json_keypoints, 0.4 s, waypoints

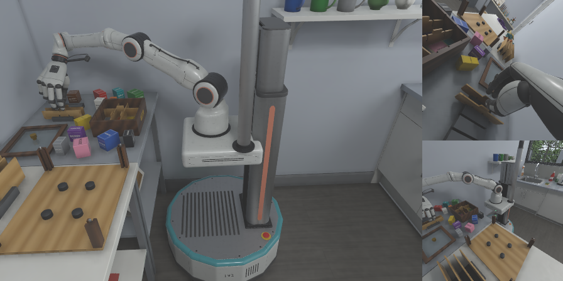R 757 -158 861, 18 6 -98, 1 100 6, 12, tips 21 50 176, 34 83 178, 8 83 178, -14 57 94, -30 56 85. Base. Camera 106 1062 1441, -3 -83 -55, -100 5 -1
{"arm": {"points": [735.8, -165.7, 978.9, 757.0, -174.2, 860.0, 757.2, -142.6, 862.0], "thumb": [21.0, 49.6, 176.2], "index": [34.1, 82.5, 177.6], "middle": [8.5, 82.7, 178.0], "ring": [-13.9, 57.3, 93.5], "little": [-30.5, 55.6, 84.6]}, "base": [0.0, 0.0, 0.000]}

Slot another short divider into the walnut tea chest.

{"arm": {"points": [736.2, -165.9, 967.5, 757.5, -170.2, 848.9, 757.7, -147.0, 850.4], "thumb": [21.0, 53.1, 176.2], "index": [34.1, 79.0, 177.6], "middle": [8.5, 77.3, 178.0], "ring": [-13.9, 57.3, 93.2], "little": [-30.2, 55.7, 84.6]}, "base": [0.2, -0.7, 0.000]}
